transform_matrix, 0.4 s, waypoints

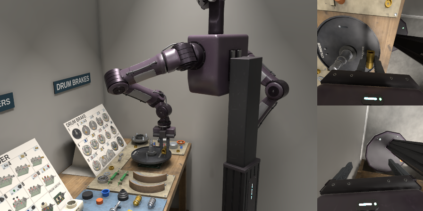R 26 -233 727, 0 -1 -100, -71 71 -1, 110. L 241 161 935, 0 0 -100, -88 -48 0, 22. Base. Camera -675 1167 1502, 67 -70 -24, -73 -68 -2
right matrix: -0.708 -0.706 0.000 0.026 -0.706 0.708 -0.010 -0.233 0.007 -0.007 -1.000 0.727; gripper: 0.110
left matrix: 0.479 -0.878 -0.001 0.241 -0.878 -0.479 0.000 0.161 0.000 0.001 -1.000 0.935; gripper: 0.022
base: 0.000 0.000 0.000

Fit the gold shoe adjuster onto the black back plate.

right matrix: -0.708 -0.706 -0.001 0.026 -0.706 0.708 -0.009 -0.233 0.007 -0.006 -1.000 0.727
left matrix: 0.479 -0.878 -0.001 0.240 -0.878 -0.479 0.000 0.160 0.000 0.001 -1.000 0.921; gripper: 0.000
